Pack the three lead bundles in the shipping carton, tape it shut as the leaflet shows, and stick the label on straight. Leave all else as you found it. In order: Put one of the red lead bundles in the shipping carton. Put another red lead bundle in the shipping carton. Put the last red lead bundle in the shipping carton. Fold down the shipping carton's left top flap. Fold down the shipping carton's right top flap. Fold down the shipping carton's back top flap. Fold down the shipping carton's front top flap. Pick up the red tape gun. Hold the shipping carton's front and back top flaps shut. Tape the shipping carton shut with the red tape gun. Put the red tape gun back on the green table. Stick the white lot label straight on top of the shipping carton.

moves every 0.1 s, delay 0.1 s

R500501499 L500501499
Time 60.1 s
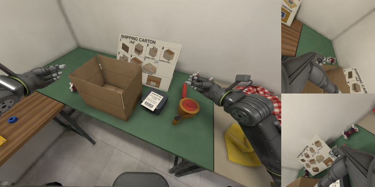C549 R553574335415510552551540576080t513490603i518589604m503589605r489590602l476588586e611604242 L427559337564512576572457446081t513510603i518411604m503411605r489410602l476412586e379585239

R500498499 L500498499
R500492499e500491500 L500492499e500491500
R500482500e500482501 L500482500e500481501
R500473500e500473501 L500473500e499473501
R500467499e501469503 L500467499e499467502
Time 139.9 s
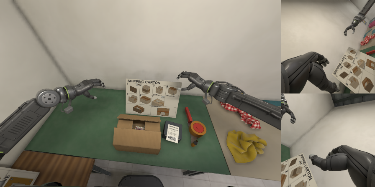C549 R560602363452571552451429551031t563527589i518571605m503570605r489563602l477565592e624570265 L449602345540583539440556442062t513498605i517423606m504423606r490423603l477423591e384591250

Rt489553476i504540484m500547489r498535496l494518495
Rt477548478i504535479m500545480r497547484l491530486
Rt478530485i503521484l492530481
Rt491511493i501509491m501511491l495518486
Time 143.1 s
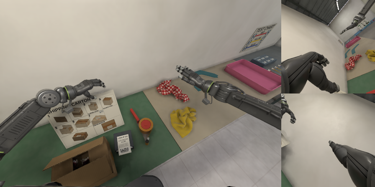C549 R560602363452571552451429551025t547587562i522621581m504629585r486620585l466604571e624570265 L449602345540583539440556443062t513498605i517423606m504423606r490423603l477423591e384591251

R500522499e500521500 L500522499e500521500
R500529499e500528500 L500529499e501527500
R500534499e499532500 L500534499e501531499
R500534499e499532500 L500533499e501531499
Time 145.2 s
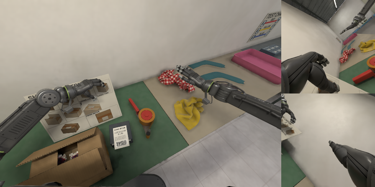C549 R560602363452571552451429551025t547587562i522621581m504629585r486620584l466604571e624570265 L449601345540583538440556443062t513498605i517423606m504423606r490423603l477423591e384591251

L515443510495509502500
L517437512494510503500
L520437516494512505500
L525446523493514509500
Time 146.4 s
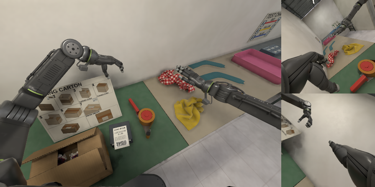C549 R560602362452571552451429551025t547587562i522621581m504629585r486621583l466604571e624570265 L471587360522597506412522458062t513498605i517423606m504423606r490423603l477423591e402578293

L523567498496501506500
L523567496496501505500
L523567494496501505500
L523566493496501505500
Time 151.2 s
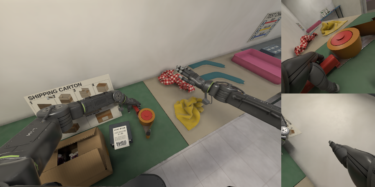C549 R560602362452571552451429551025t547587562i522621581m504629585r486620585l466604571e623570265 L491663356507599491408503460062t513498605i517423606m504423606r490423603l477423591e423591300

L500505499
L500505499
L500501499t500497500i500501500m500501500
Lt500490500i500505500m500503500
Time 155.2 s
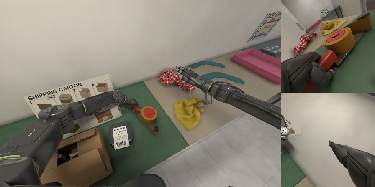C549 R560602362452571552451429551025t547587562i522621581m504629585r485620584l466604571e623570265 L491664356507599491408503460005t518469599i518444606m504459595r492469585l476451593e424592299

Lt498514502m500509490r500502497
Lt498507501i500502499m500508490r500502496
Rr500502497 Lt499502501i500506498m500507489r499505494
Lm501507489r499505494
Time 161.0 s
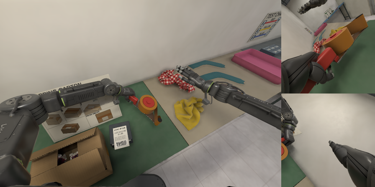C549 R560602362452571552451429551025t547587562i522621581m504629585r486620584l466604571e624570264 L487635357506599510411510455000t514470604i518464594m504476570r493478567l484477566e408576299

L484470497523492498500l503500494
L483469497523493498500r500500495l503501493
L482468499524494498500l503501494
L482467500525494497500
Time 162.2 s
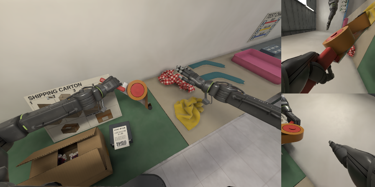C549 R560602362452571552451429551025t547587562i522621581m504629585r486620584l466604571e624570265 L470602360505561579419550467000t514470604i518464594m505476570r492477567l484477566e388582275

L480462498525505501500i498508494r499499496
L480462497524507502500i498508493
L478461497523508504500
L477461497522509506500i498508493
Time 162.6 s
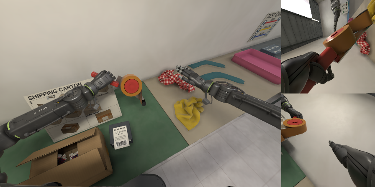C549 R560602362452571552451429551025t547587562i522621581m504629585r486620584l466604571e624570265 L463588360511535593417554489000t514470604i517465593m505476569r492476567l484477566e384584265

L474462497520510509500
L472463497518511511500
L469464498516511513500
L466464498514511515500r499499496
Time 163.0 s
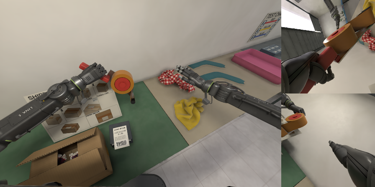C549 R560602363452571552451429551025t547587562i522621581m504629585r486621584l466604571e624570265 L454575360519516597411544510000t514470604i517465593m505476569r492476568l484476566e382584259

L463464500512511518500
L460465501510510519500
L460466502508509519500
L461469502506508518500
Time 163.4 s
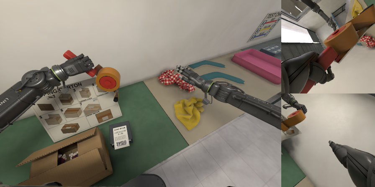C549 R560602363452571552451429551025t547587562i522621581m504629585r486621583l466604571e624570265 L444565360527509596406525524000t514470604i517465593m505476569r491475568l484476566e380578258

L465473502504507517500
L470478502503505514500
L480485501502503509500
hold
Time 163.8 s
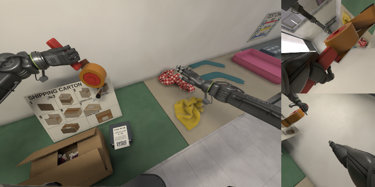C549 R560602363452571552451429551025t547587562i522621581m504629585r485621583l466604571e624570265 L433557361532509594405505532000t514470604i517466592m505475569r491475568l484476566e377570259

hold
hold
hold
L500500498499500500500 B499500501
B494503508
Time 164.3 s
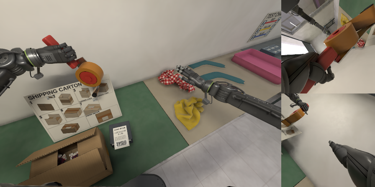C549 R560602362452571552451429551025t547587562i522621581m504629585r485621583l466604571e624570265 L432556361533509594406503533000t514470604i517466592m505475570r491475568l484476566e377569259

B485508522
B473514538
B462519552
B453522563
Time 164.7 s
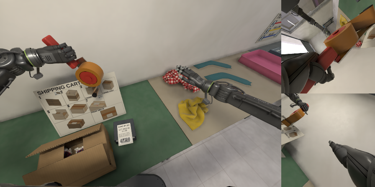C549 R560602362451571551451429551025t547587562i522621581m504629585r485621583l466604571e621570264 L432556361533510594405502533000t514470604i517466592m504475570r491475568l484476566e374568253

B448524571
Rr500501498 B445525575
B445525575
B448524571
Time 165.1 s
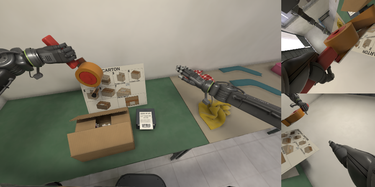C549 R560602362452571552451429551025t547587562i522621581m504629585r486621583l466604571e621570265 L432556361533510594406503533000t514470604i517466592m504475570r491474568l484476566e375569253

B454521563
B462518552
Rr499502497 B472514538
B484508522
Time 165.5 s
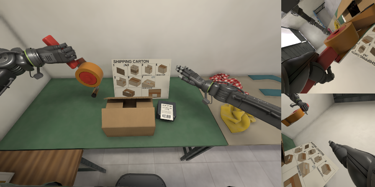C548 R560602363452571552451429551025t547587562i522621581m504629585r486620584l466604571e625570265 L432556362533509594406503533000t514470604i517466592m504475570r491474568l484476566e378569260

hold
Rr500502497
hold
hold
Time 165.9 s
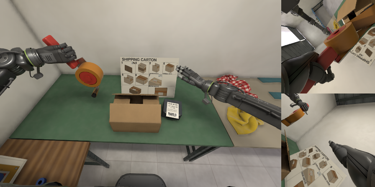C549 R560602362452571552451429551025t547587562i522621581m504629585r485620585l466604571e623570264 L432556361533510594406502533000t514470604i517466592m504475570r491474568l484476566e377569259

hold
Rr500502497
hold
hold
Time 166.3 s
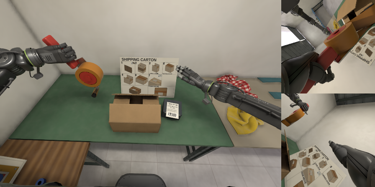C549 R560602363452571552451429551025t547587562i522621581m504629585r485620585l466604571e624570265 L432556361533510594406502533000t514470604i517466592m504475570r491474568l484476566e377569260

hold
hold
hold
hold
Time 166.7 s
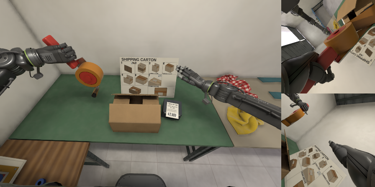C549 R560602363452571552451429551025t547587562i522621581m504629585r486619585l466604571e624570265 L432556361533510594406502533000t514470604i517466592m504475570r491474568l484476566e377569259

R483503495498501495500
R465506491496503490500
R445509487495504486500
R435511485494505484500
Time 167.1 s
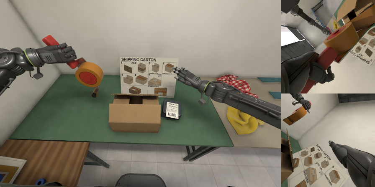C549 R551604361459576550447435555025t547587562i522621581m504629585r486619585l466604570e623567268 L432556361533510594406502533000t514470604i517466592m504475570r491474568l484476566e377569259

R430513484493506483500
R428515484492506483500
R428516484492506484500
R428515484491506486500
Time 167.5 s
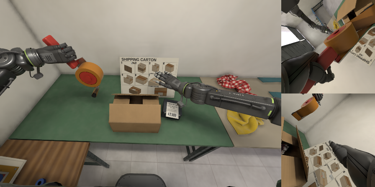C549 R532608357474585546441448562025t547587562i522621581m504629585r486619585l466604570e617563279 L432556361533510594405502533000t514470604i517466592m504475570r491474568l484476566e377569259

R428513483490507489500
R428512482489509491500e438500551
R428508481487511495500e434501546
R431505479485513499500e433502539
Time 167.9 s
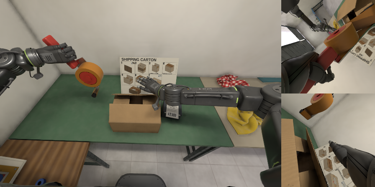C549 R510613352488592537441463572025t547587562i522621581m504629585r486620585l466604570e601562296 L432556361533510594405502533000t514470604i517466592m504475570r491474568l484476566e377569259

R442507478485514503500e442508528
R457512478487513505500
R475519482492509505500
R489524485
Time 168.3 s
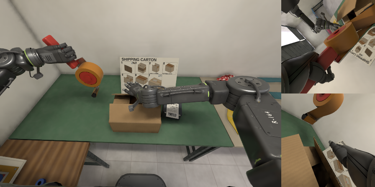C549 R492615346490597524454474585025t547587562i522621581m504629585r486620585l466604570e583564306 L432556361533510594405503533000t514470604i517466592m504475570r491474568l484476566e377568259

R499527486500502502500
R503528485502500502500
R505528484503500502500e505521492
R505528484504500503500e506522491
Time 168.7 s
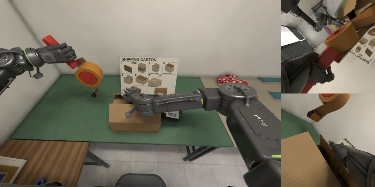C549 R490623342489597523457474586025t547587562i522621581m504629585r486620585l466604570e580571306 L432556361533510594406503533000t514470604i517466592m504475570r491474568l484476566e377568259

R505529487507500504500e505525489
R504531490510500505500i500499501e505530487
R503531493512500506500t499500500e504532485
R504533492512500506500t499500501e504533483
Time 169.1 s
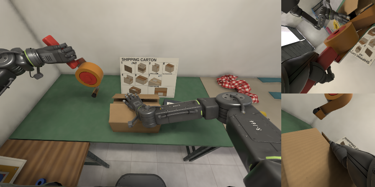C549 R491632338484594531458465584025t546588562i523621581m504629585r486620584l466604570e581579303 L432556361533510594406503533000t514470604i517466592m504475570r491474568l484476566e377569259

R505532490510500505500t501499501i500499501e504530483
R507530488507500503500i500500499e505525484
R507525488504500502500i500499500e504519488
R506521489t500500501i500500499e502514491
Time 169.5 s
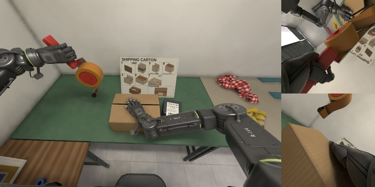C549 R493642336479589541460454579025t546587562i522621581m504629585r486620584l466604570e583590297 L432556361533510594406503533000t514470604i517466592m504475570r491474568l484476566e377569259

R504517492t500500501i500499500r500501499
R502514494i500500499r500501498
R502511495t501499501i501499500
Rt502499501i501499499r500497502
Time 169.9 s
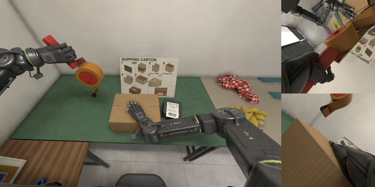C549 R493645334479588542461453579024t545588562i522621581m504629585r485622582l466604570e583592296 L432556361533510594406503533000t514470604i517466592m504475570r491474568l484476566e377569259

Ri501499499r500500499
R501505498i501501497
Rt501499501i501502496r499500498
Rt502498501i501502495r499500498
Ri501503494r500497502
